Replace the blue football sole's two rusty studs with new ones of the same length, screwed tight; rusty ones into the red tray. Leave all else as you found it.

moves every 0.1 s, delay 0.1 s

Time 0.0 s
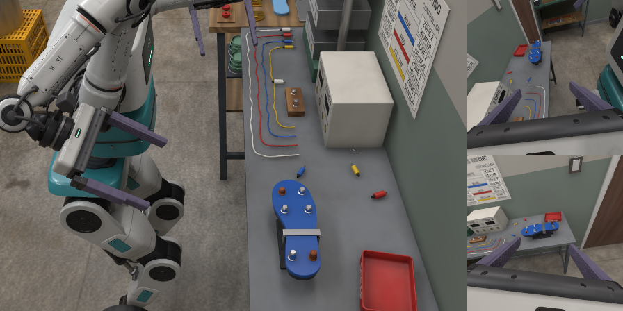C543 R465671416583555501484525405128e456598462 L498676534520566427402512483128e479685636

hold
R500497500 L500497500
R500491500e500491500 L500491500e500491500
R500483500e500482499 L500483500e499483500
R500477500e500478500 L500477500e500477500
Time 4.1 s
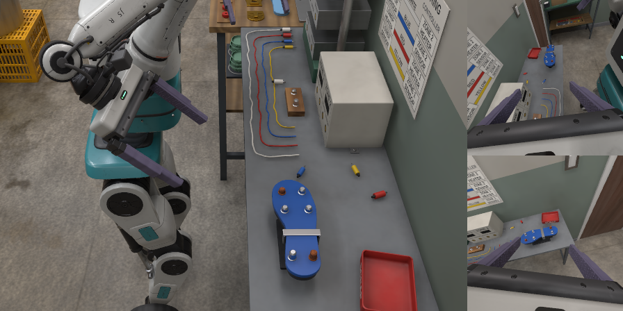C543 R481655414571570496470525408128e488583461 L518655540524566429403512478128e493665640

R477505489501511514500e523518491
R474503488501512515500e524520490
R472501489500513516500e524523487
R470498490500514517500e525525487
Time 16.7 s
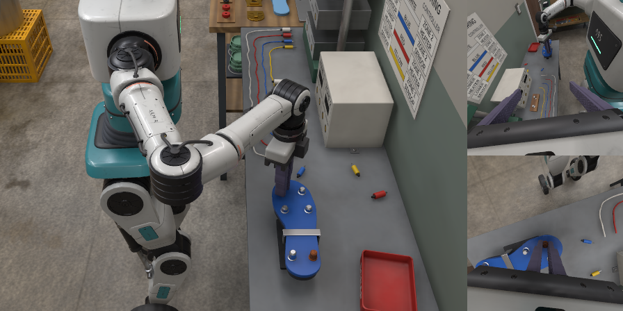C543 R530718449500600500535500594014e478649395 L507650574524566429403512478128e463665659

R500500500500444500500
R500500500500444500500
R500500500500448500511e501497500 Le501500500
R500500500500468500500
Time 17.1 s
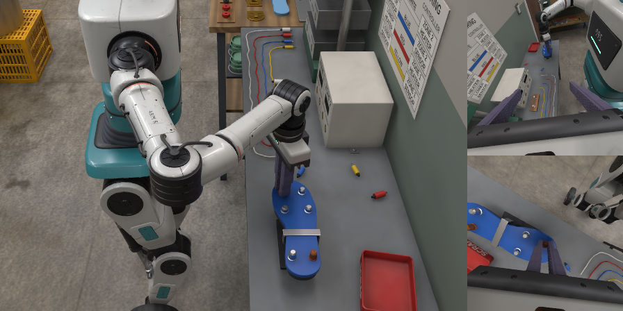C543 R530718449500600500454500589014e478650395 L508650574524566429403512478128e463666659

R500500500500489500500
hold
hold
hold
R500500500500523500500
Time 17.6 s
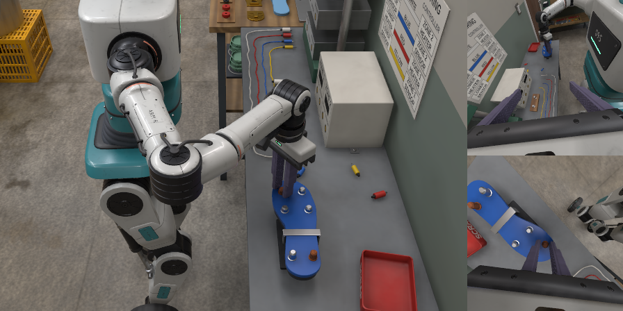C543 R530718449500600500438500579025e478649395 L508650574524566429403512478128e463666659

R500500500500546500500
R500500500500555500500
R500500500500556500500
R500500500500556500500
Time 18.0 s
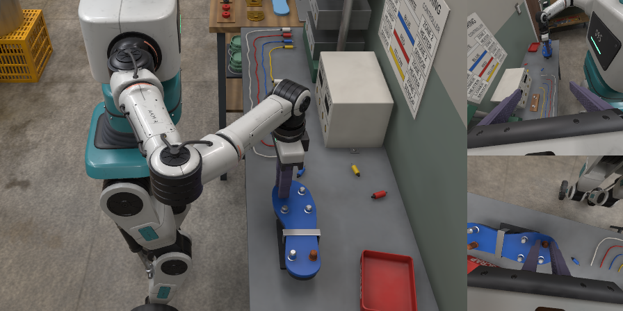C543 R530718449500600500499500600025e478649395 L508650574524566429403512478128e463666659

R500500500500555500500e500498500
R500500500500555500500
R500500500500556500500
R500500500500556500500
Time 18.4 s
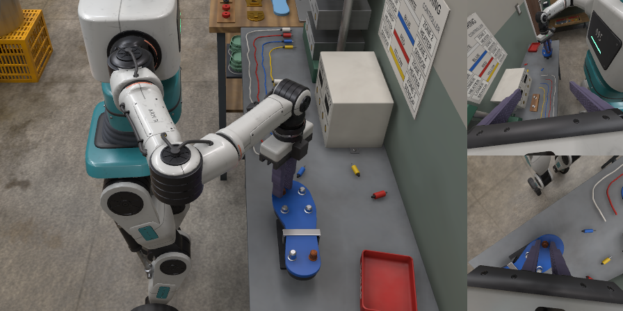C543 R529718449500600500573500568025e478649395 L508650574524566428403512478128e463665659

R500500500500555499500
R500500500500555499500
R500500500500556500500e500497500 Le500500501
R500500500500556500500
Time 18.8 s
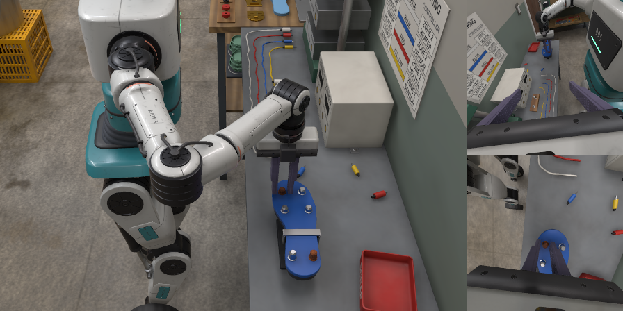C543 R529718449500600499600500491025e478650395 L507650574524566429403512478128e463665659

R501500500500555500500
R500500500501555500500
R500500500500556499500
R500500500500556499500
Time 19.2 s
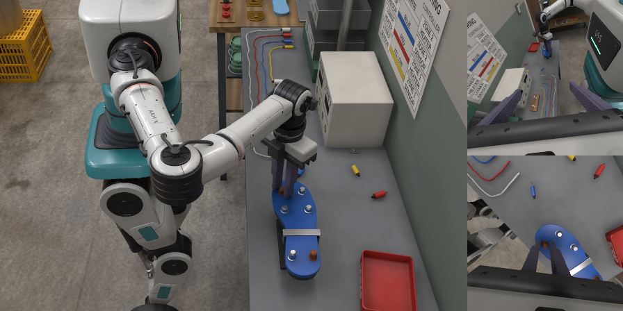C543 R530718449500600500560500420025e478649395 L508650574524566429403511478128e463665659

R500500500500555500500
R500500500500555500500e500498500
R500500500500555500500 Le502502499
R500500500500555500500
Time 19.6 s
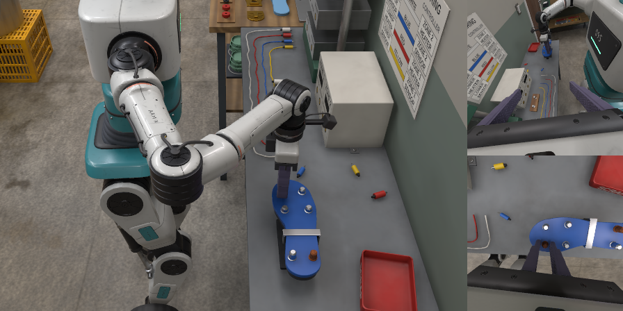C543 R530718449500600500480500402025e478649395 L508650574524566429403511478128e463665659

R500500500500556500500e500499500
R500500500500556500500
R500500500500555500500
R500500500500555500500
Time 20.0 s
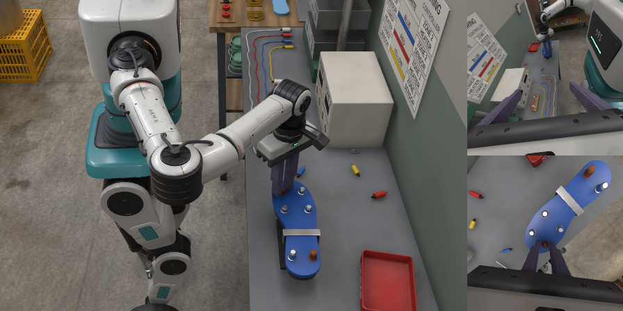C543 R530718449500600500414500449025e478649395 L507650574524566429403512478128e463665659

R500500500500556500500
R500500500500556500500e500497500 Le500500501
R500500500500552500500
R500499500500532500500
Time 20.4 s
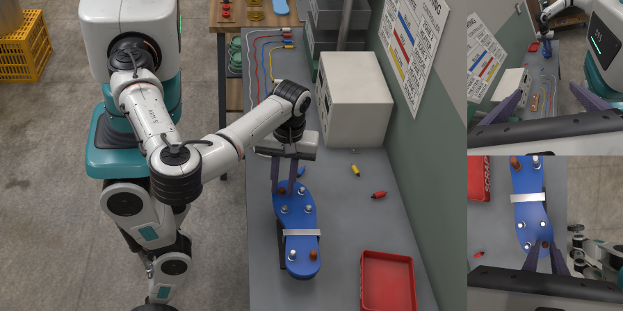C543 R530718449500600500404500529025e478649395 L507651574524566429403512478128e463665659

R499500500500511500500
hold
R500500500500500500475
hold
hold
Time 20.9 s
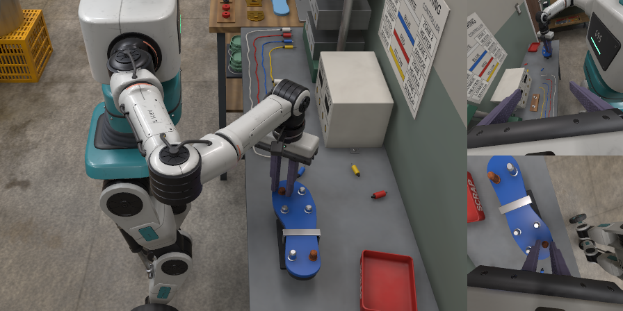C543 R530718449500600500412500547025e477649395 L508650574524566429403512478128e463665659

hold
hold
hold
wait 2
R500500500500476500500
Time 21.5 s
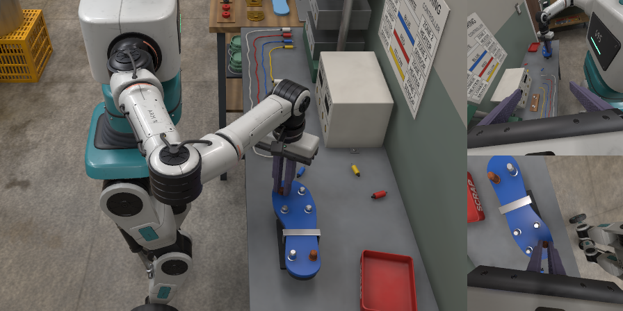C543 R529718449500600500412500547013e477649395 L508650574524566429403512478128e463665659

R500500500500453500500
R500500500500445500500
R500500500500445500500
R500500500500445500500
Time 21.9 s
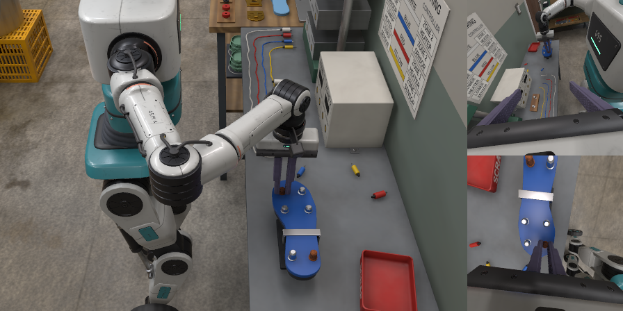C543 R530718449500600500400500493013e477649395 L508650574524566429403512478128e463665659

R500500500500445500500e501498501
R500500500500444500500 Le502502499
R500500500500444500500
R500500500500445500500
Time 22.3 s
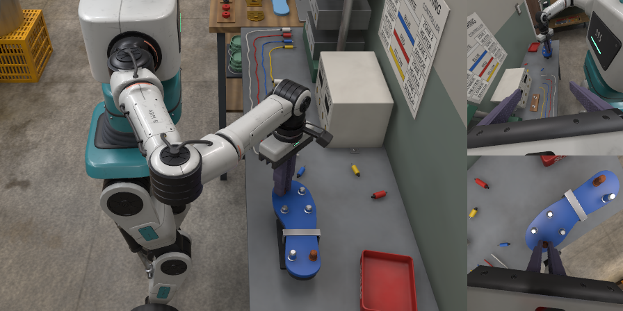C543 R530718449500600500438500422013e478649395 L507651574524566429403512478128e463665659

R500500500500445500500e500498500
R500500500500444500500
R500500500500444500500
R500500500500445500500
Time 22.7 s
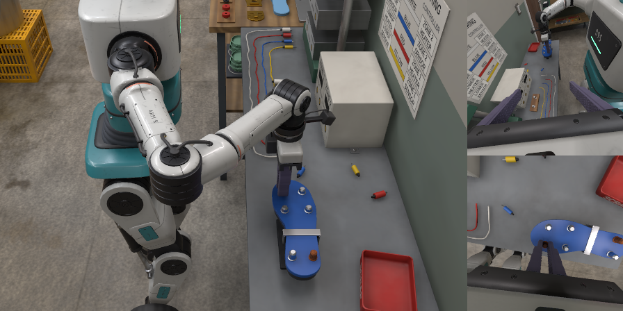C543 R530718449500600500517500401013e478649395 L508650574524566429403511478128e463665659

R500500500500445500500
R500500500500444500500e500497500 Le501500500
R500500500500444500500
R500500500500445500500
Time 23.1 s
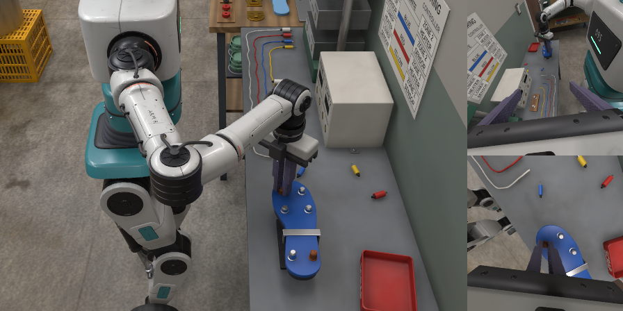C543 R530718449500600500584500446014e478649395 L508651574524566429403512478128e463666659

R500500500500445500500 L500500500
R500500500500444500500
R500500500500444500500
R500500500500444500500
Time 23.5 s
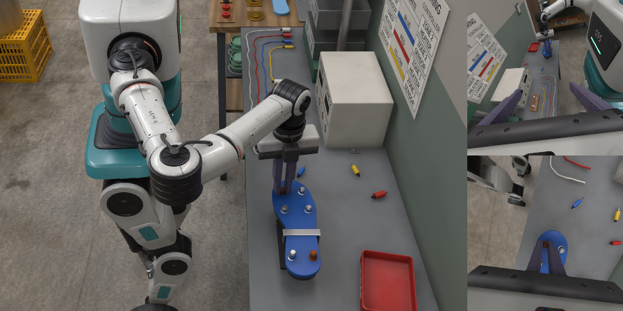C543 R529718449500600500596500527014e478649395 L507651574524566429403511478128e463666659

R500500500500445500500e500498500
R500500500500445500500
R500500500500444500500
R500500500500444500500
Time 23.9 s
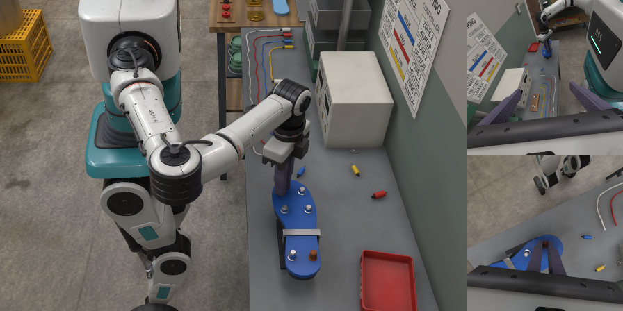C543 R529718449500600500545500589014e478649395 L508650574524566428403512478128e463665659

R500500500500445500500
R500500500500445500500
R500500500500448500511e500497500 Le500500501
R500500500500467500500 Le503502499
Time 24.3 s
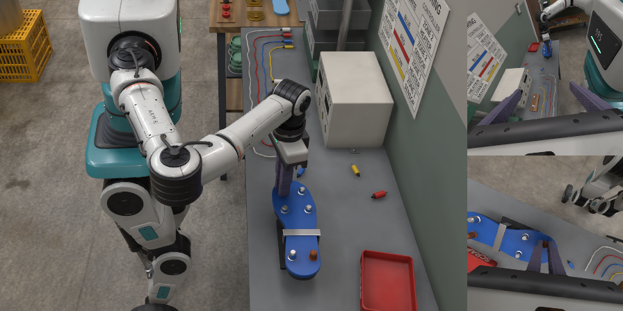C543 R529718449500600500464500593014e478649395 L507651574524566429403512478128e463665659

hold
hold
hold
hold
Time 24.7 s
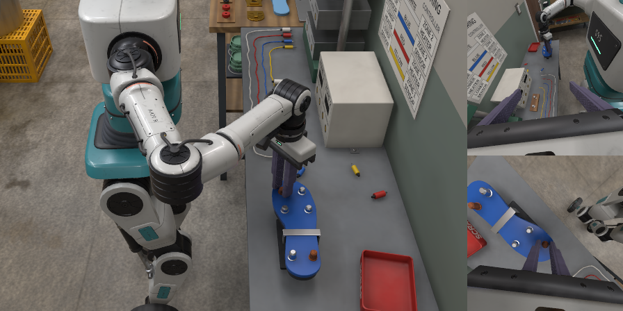C543 R529718449500600500438500579025e478648395 L508651574524566429403511478128e464666659

hold
hold
R500500500500523500500
R500500500500546500500
R500500500500555500500
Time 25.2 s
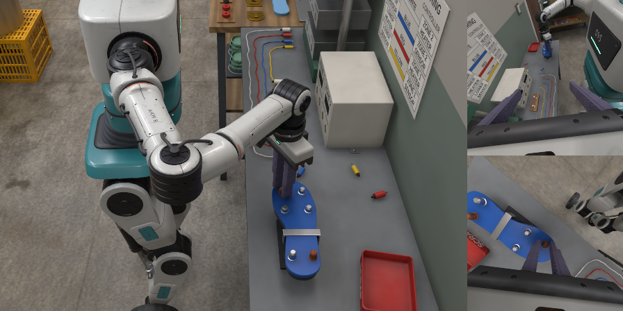C543 R529718449500600500459500591025e478648395 L507651574524566429403512478128e464666659

R500500500500555500500
R500500500500555500500
R500501500500556500500
R500500500500556500500
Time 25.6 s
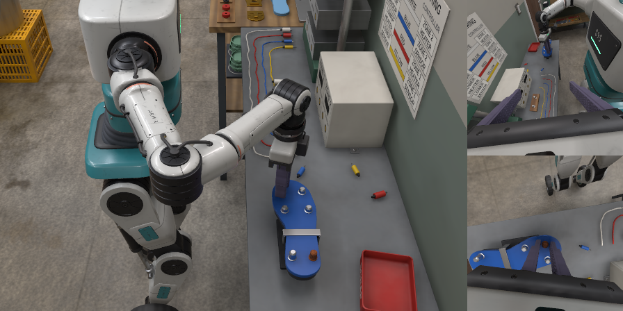C543 R529718449500600500540500592025e478649395 L508651574524566429403512478128e464666659

R500500500500555500500e500497500 Le500499500
R500500500500555500500
R501500500500556499500
R500500500500556500500
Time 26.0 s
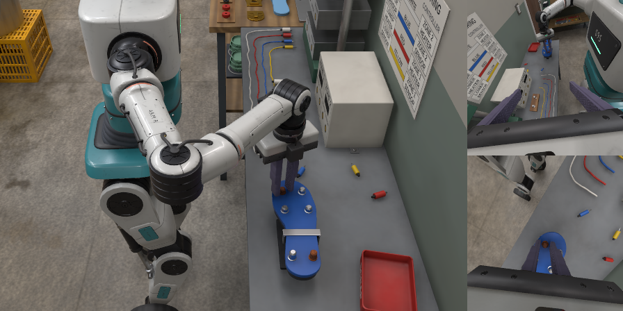C543 R530718449500600500595500532025e478649395 L507651574524566429403512478128e463666659

R500500500500555500500
R500500500500555500500
R500500500500555500500
R500500500500556499500e499498500
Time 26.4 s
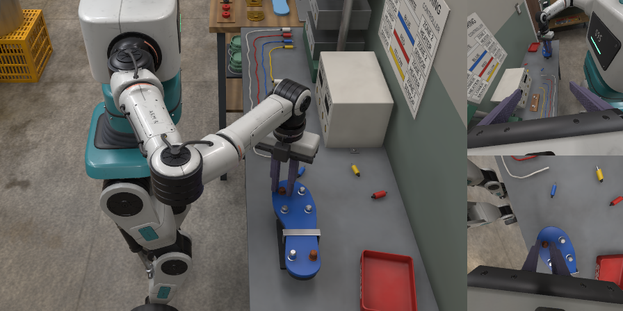C543 R530718449500600500587500451025e478649395 L508651574524566429403512478128e463666659

R500500500500556499500
R500500500500555500500
R500500500500555500500
R500500500500555500500
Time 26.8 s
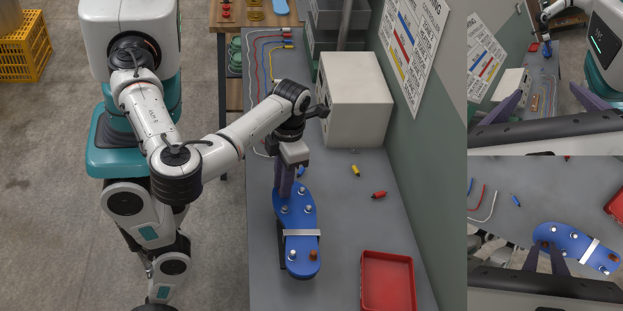C543 R530718449500600500522500403025e478649395 L507651574524566429403512478128e463665659

R500500500500556500500
R500500500500556500500e500497500 Le500500501
R500500500500555500500
R500499500500555499500
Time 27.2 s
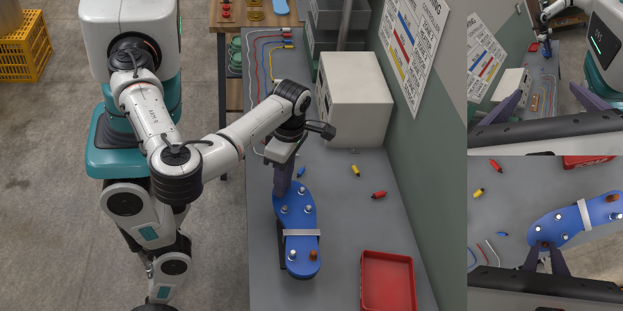C543 R530718449500600500442500418025e478649395 L507651574524566429403512478128e463665659

R500500500500556500500
R500500500500556500500
R500500500500555500500
R500500500500555500500
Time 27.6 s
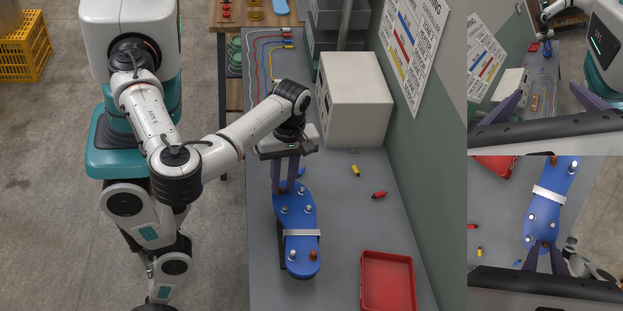C543 R530718449500600500401500488025e478649395 L508651574524566429403512478128e463665659

R500500500500552500500e500498500
R500500500500532500500 Le502502499
R500500500500511500500
hold
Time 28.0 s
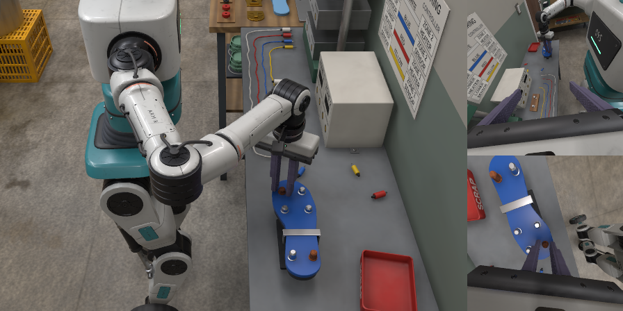C543 R530718449500600500411500546025e478649395 L507651574524566429403512478128e463666659

R500500500500500500475
hold
hold
hold
hold
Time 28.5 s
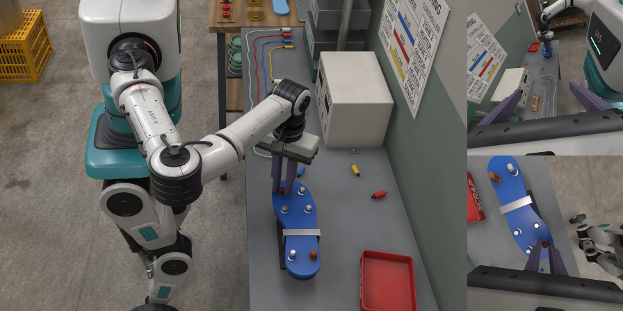C543 R529718449500600500412500547015e478649395 L507651574524566429403512478128e464666659

hold
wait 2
R500500500500477500500
R500500500500453500500e500498500
R500500500500445500500
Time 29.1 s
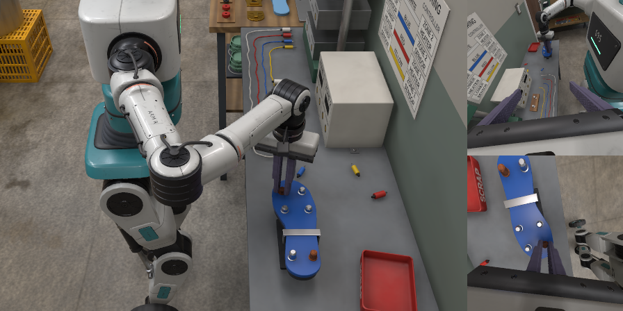C543 R529718449500600500403500524013e478650395 L507651574524566429403511478128e464666659

R500500500500445500500
R500500500500445500500
R500500500500444500500
R500500500500444500500e501497500 Le501500500
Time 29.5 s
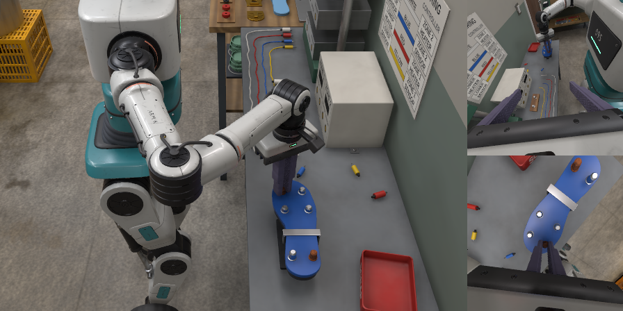C543 R529718449500600500417500445013e477649395 L508651574524566429403512478128e463666659

R500500500500444500500
R500500500500445500500
R500500500500445500500
R500500500499444500500
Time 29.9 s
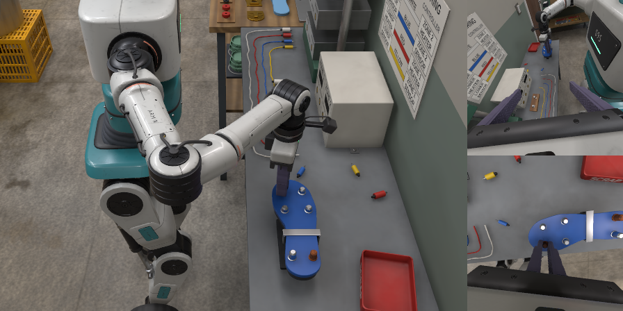C543 R530718449500600500485500401013e477649394 L508651574524566429403512478128e463666659

R500500500499444500500
R500500500500445500500
R500500500500445500500e500498500
R500500500500444500500
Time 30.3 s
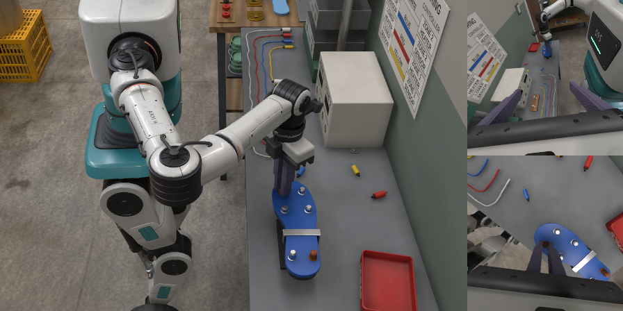C543 R530718449500600500564500423013e477649395 L508651574524566429403511478128e463666659

R500500500499444500500
R500500500499445500500
R500500500500445500500
R500500500500444500500
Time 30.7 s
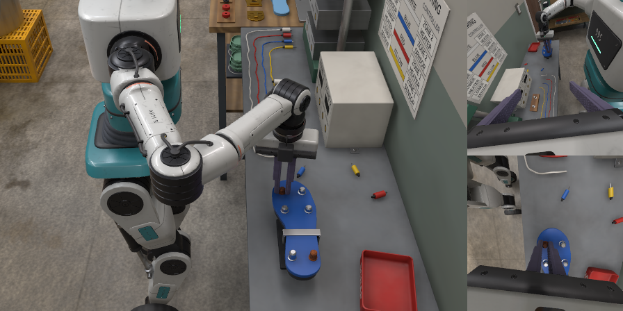C543 R530718449500600500600500496013e478649395 L508651574524566429403512478128e463665659

R500500500500444500500e500497500 Le500500501
R500500500500444500500
R500500500500445500500
R500500500500445500500
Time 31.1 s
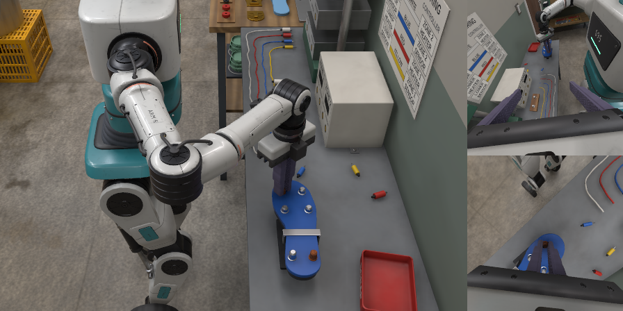C543 R530718449500600500570500572013e478649395 L507651574524566429403512478128e463665659

R500500500500444500500
R500500500500444500500
R500500500500445500500
R500500500500445500500e500498500
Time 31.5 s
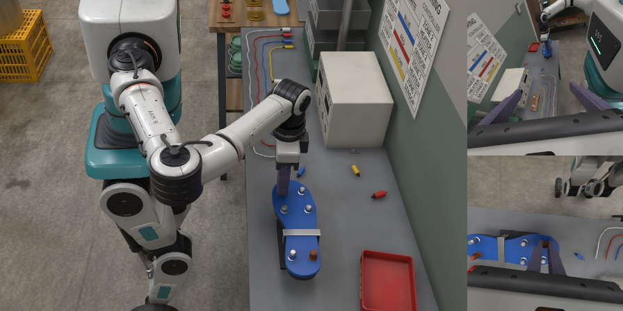C543 R529718449500600500494500600013e478649395 L507650574524566429403512478128e463665659

R500500500500448500511 Le502502499
R500500500500467500500
hold
hold
